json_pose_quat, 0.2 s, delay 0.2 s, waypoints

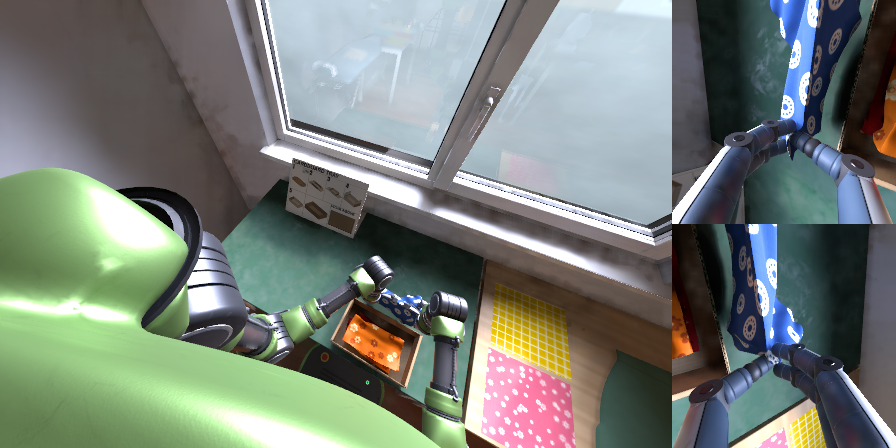R 417 -155 153, 49 5 -87, 87 -4 49, 0, tips 0 -19 142, 12 -4 144, -12 -5 142. L 426 20 152, 48 -9 -87, -87 4 -49, 0, tips 0 15 142, 12 4 144, -12 -1 141. Base. Camera 95 32 1010, 50 25 -83, 45 -89 0
{"right": {"position": [0.417, -0.155, 0.153], "rotation": [0.157, 0.692, 0.676, 0.198], "gripper": 0.000, "thumb": [0.000, -0.019, 0.142], "index": [0.012, -0.004, 0.144], "middle": [-0.012, -0.005, 0.142]}, "left": {"position": [0.426, 0.020, 0.152], "rotation": [0.150, -0.662, 0.705, -0.205], "gripper": 0.000, "thumb": [0.000, 0.015, 0.142], "index": [0.012, 0.004, 0.144], "middle": [-0.012, -0.001, 0.141]}, "base": [0.000, 0.000, 0.000]}

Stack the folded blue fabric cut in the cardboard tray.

{"right": {"position": [0.406, -0.155, 0.148], "thumb": [0.000, 0.003, 0.132], "index": [0.012, -0.023, 0.133], "middle": [-0.012, -0.020, 0.134]}, "left": {"position": [0.414, 0.020, 0.147], "thumb": [0.000, -0.005, 0.132], "index": [0.012, 0.022, 0.133], "middle": [-0.012, 0.006, 0.138]}}
